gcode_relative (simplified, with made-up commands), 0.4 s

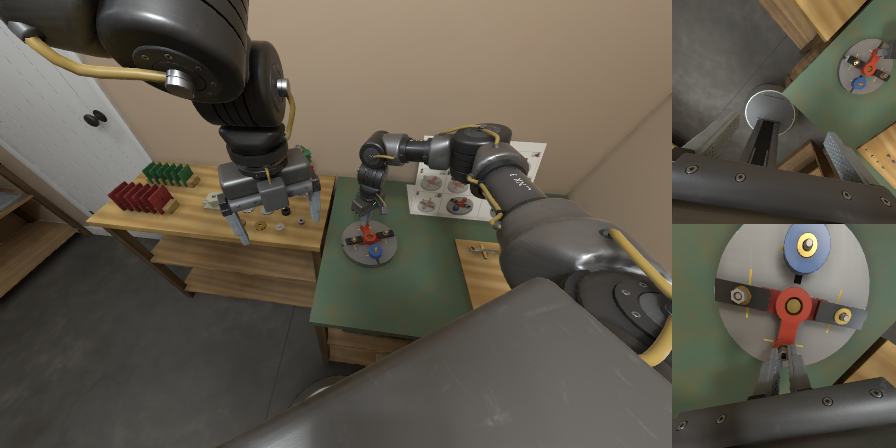R 575 -346 67, 0 1 -100, -25 97 1, 12. L 384 -45 389, 0 0 -100, 0 -100 0, 110. Base. Camera 122 -31 675, 60 -26 -76, -40 -92 0

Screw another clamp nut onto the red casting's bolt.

T1 G91 G1 X-0.2 Y-0.9 Z-0.1 A-0.5 B0.0 C-0.2 S26.9
